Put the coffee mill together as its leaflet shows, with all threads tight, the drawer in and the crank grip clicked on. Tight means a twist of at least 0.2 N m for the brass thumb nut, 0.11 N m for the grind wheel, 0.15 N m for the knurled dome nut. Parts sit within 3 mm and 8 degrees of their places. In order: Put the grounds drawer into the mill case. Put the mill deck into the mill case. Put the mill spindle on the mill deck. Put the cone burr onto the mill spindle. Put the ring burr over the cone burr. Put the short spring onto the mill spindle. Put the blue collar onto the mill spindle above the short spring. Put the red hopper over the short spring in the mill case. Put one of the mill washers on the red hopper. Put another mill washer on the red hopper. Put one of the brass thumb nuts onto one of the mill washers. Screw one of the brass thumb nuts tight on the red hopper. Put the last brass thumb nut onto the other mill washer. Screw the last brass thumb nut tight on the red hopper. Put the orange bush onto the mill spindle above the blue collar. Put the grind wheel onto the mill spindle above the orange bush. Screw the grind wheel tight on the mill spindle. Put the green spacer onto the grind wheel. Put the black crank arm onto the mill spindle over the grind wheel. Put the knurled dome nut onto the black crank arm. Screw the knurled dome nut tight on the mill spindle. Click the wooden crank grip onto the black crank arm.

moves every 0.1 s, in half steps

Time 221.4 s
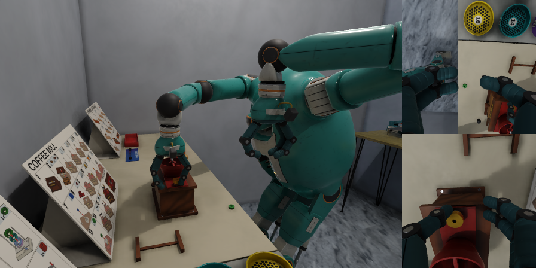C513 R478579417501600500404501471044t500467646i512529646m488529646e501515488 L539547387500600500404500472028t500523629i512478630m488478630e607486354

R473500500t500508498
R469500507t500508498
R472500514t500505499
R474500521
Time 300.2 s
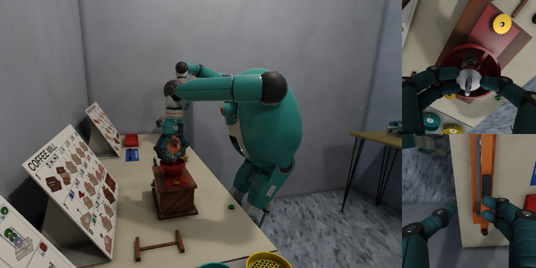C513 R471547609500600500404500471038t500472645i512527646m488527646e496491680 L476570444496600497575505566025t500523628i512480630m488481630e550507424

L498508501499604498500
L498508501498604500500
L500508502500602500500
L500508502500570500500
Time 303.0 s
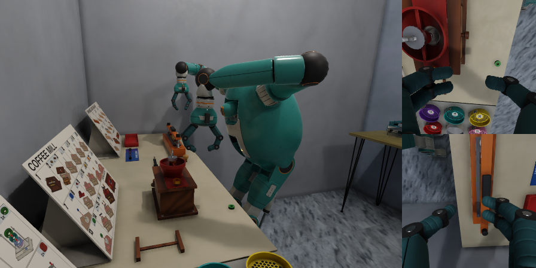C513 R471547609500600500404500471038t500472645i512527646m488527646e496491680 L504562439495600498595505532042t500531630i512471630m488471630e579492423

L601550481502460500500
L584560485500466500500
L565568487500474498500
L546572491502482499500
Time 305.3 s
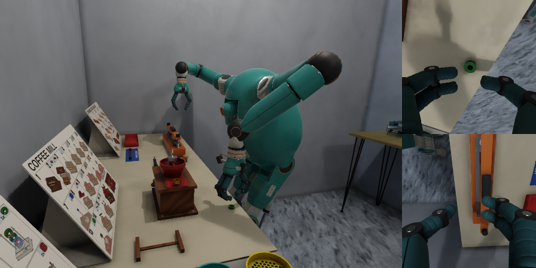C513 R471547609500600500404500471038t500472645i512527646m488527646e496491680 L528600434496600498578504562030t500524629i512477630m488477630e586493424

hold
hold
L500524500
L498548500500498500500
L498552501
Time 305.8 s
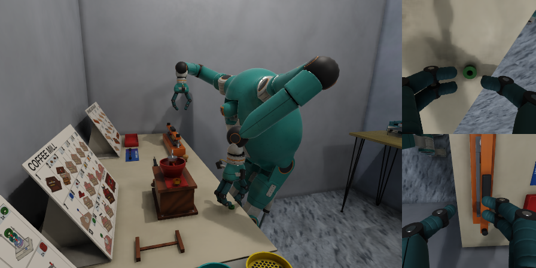C513 R471547609500600500404500471038t500472645i512527646m488527646e496491680 L528607434496600498578504563030t500524629i512477630m488477630e584496423

L500540502
L500522500
L500508500
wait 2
Lt500495501i500505500m500505500
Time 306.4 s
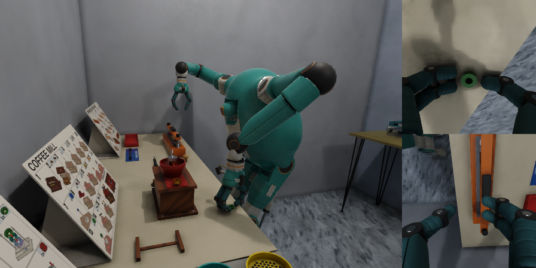C513 R471547609500600500404500471038t500472645i512527646m488527646e496491680 L528611434496600498578504563030t500524629i512477630m488477630e582500422

hold
Li500505500m500505500
Lt500498501i500505500m500505500
Lt500498501i500505500m500505500
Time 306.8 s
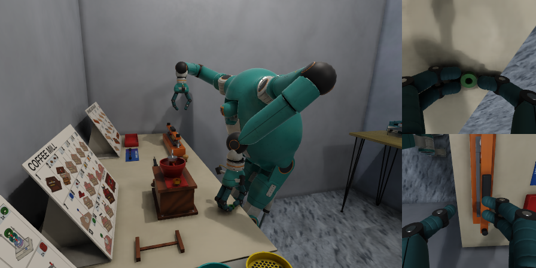C513 R471547609500600500404500471038t500472645i512527646m488527646e496491680 L528611434496600498578504563020t500519629i512482630m488482631e582500422

Li500505500m500505500
Lt500497500i500505500m500505500
Lt500501500i500505500m500502500
Lt500501500i500500499
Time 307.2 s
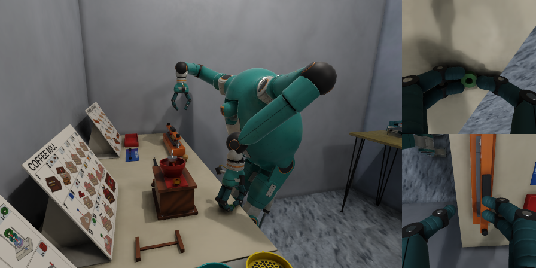C513 R471547609500600500404500471038t500472645i512527646m488527646e496491680 L528611434496600498578504563014t500518629i512487631m488487631e582500422

Lt500498499i500501499m500502499
Lt500495498i500502498m500503498
hold
L498488500t500495499i500504499m500505498
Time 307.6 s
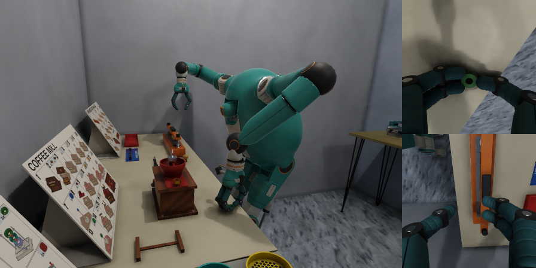C513 R471547609500600500404500471038t500472645i512527646m488527646e496491680 L528611434496600498578504563013t500518628i512487630m488487630e582500422

L496462501
L481438504i500505498
L459422507
L440418508500498500500
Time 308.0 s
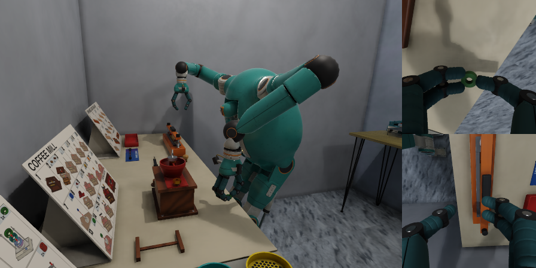C513 R471547609500600500404500471038t500472645i512527646m488527646e496491680 L523599435496600497578505563013t500518629i512487631m488487631e584495423

L427418511
L423418512500498500500
L423418512e460504496
L421418512500498500500e451506496
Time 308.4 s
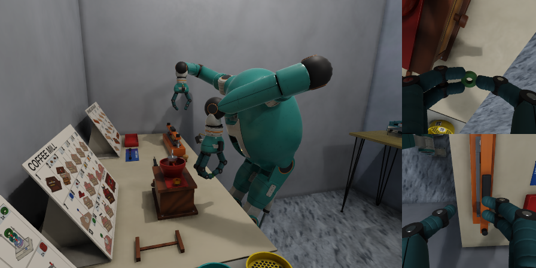C513 R471547609500600500404500471038t500472645i512527646m488527646e496491680 L509583437496600497577505564013t500518629i512487631m488487631e578496422

L419416511
L423418512
L421416512498498500500
L423424512
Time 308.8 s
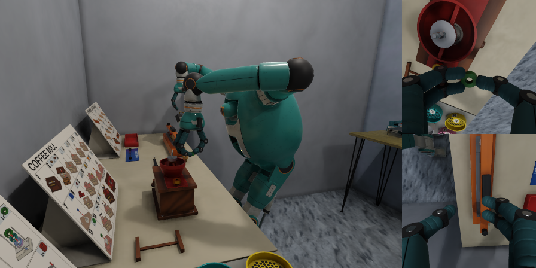C513 R471547609500600500404500471038t500472645i512527646m488527646e496491680 L490562440496600497576505564013t500518629i512487631m488487631e564498422

L425436511500498500500
L444468509
L470508505
L492524500
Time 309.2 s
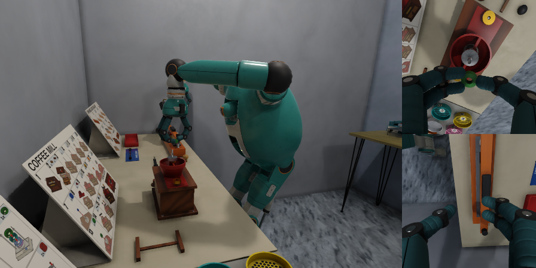C513 R471547609500600500404500471038t500472645i512527646m488527646e496491680 L478555442497600497576504565013t500518629i512487631m488487631e552500424

L500516498
L500504500
hold
hold
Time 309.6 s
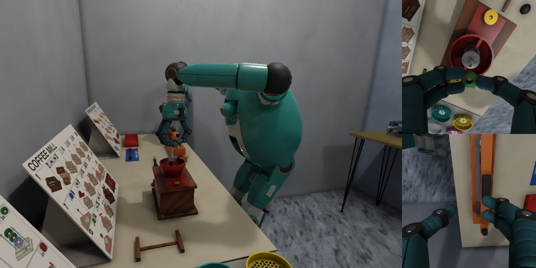C513 R471547609500600500404500471038t500472645i512527646m488527646e496491680 L478557442496600497576505565013t500518629i512487631m488487631e552501424

L494516507498500501500
L488530514497500503500
L489530510499500504500
L495522505
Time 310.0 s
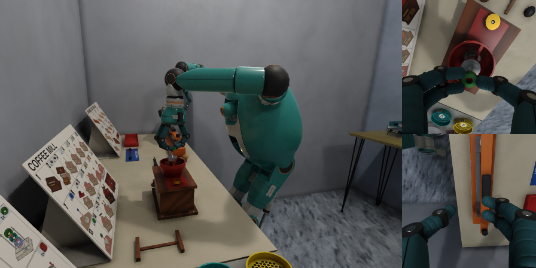C513 R471547609500600500404500471038t500472645i512527646m488527646e496491680 L476562444495600496576507565013t500518629i512487631m488487631e551503424

L500522502
L502522500
L500522500
L500520500
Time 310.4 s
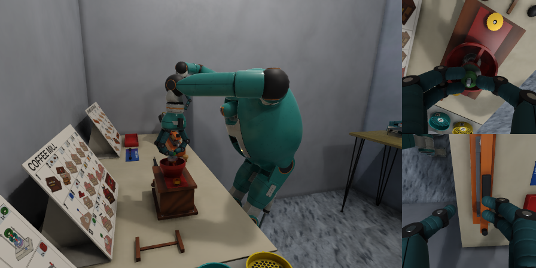C513 R471547609500600500404500471038t500472645i512527646m488527646e496491680 L476567444494600496576507565013t500518629i512487631m488487631e551505424

L500512498
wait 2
L500500500
Lt500497499i500503498m500504498
Lt500499499i500501499m500501499
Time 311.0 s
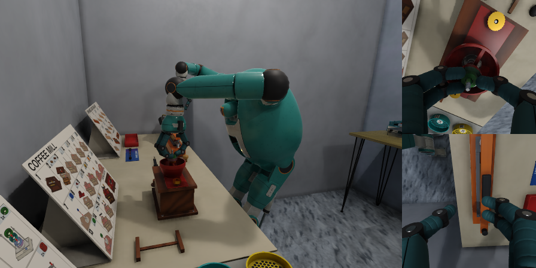C513 R471547609500600500404500471038t500472645i512527646m488527646e496491680 L476568444494600496576507565013t500518629i512487631m488487631e551505424

L500498500t500501500i500499500m500499500
Lt500502500i500498500m500498500
L500492500t500503500i500496500m500496500
L499470504500496500500t500504500i500495500m500495500e500482502
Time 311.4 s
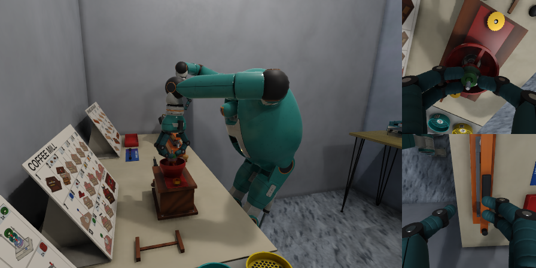C513 R471547609500600500404500471038t500472645i512527646m488527646e496491680 L476568444494600496576507565016t500519629i512486631m488486631e551505424

L495450511500490500500t500506500i500491500m500491500
L484450541500462500500t500504500
L474466574500434500500
L465500592500416500500
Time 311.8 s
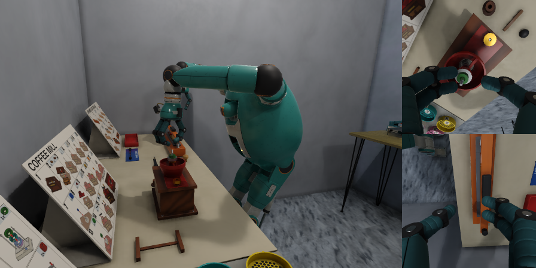C513 R471547609500600500404500471038t500472645i512527646m488527646e496491680 L473558452495600494555507583031t500525629i512477631m488477631e545502426

L461530600500408500500
L463546602502406500500
L463548602502404500500e418526550
L463548602502404500500
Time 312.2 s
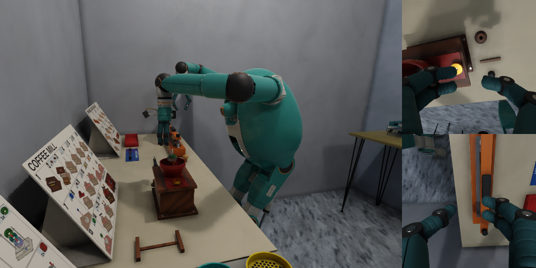C513 R471547609500600500404500471038t500472645i512527646m488527646e496491680 L465566474501600493489507599032t500525629i512476631m488476631e526508436

L463546600501406502500
L463550602501404502500
L463548602502404500500
L463548600502406500500
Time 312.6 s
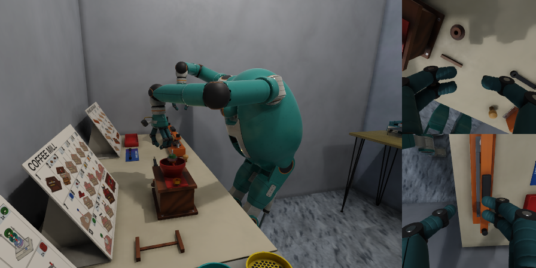C513 R471547609500600500404500471038t500472645i512527646m488527646e496491680 L457577497505600496426507567032t500525629i512476631m488476631e511516450

L463548600500406502500
L463548602500404502500
L464548598501408502500
L469554585501420502500
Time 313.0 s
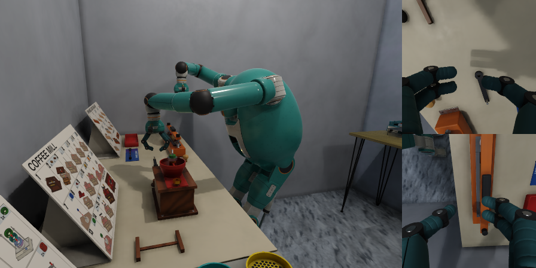C513 R471547609500600500404500471038t500472645i512527646m488527646e496491680 L449587519507600500400507504032t500525629i512476631m488476631e500523468

L478560565501436502500
L487556538501464502500
L495546513500488500500
L500528500
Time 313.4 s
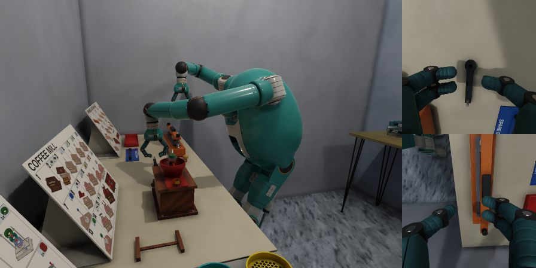C513 R471547609500600500404500471038t500472645i512527646m488527646e496491680 L446599528506600502404507474032t500525629i512476631m488476631e498530478

hold
hold
hold
L500524502501502502500
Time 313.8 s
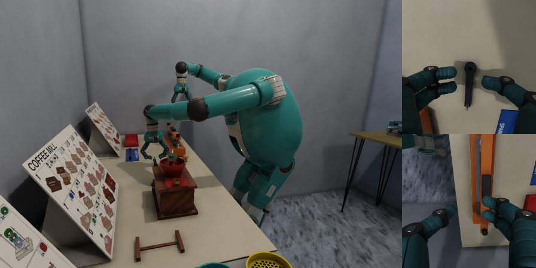C513 R471547609500600500404500471038t500472645i512527646m488527646e496491680 L446600528506600502404506474032t500525629i512476631m488476631e498531478

L499546504
L499552504500502500500
L498540500
L500524500
